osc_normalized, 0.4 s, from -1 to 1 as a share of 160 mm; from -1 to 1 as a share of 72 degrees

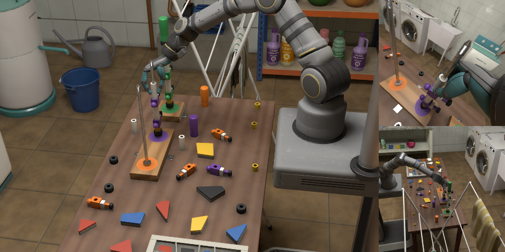R 568 -117 207, -4 36 -93, 99 12 0, 13, tips 12 26 104, 20 52 105, 5 52 105. Base. Camera 158 1237 1069, 18 -79 -58, -98 -19 -4

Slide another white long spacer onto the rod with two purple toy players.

[0.003, -0.102, 0.052, 0.000, 0.000, 0.000, 0.49, 0.000, -0.022, 0.001, 0.002, 0.028, 0.001, 0.000, 0.040, 0.003, 0.000, 0.000, 0.000]
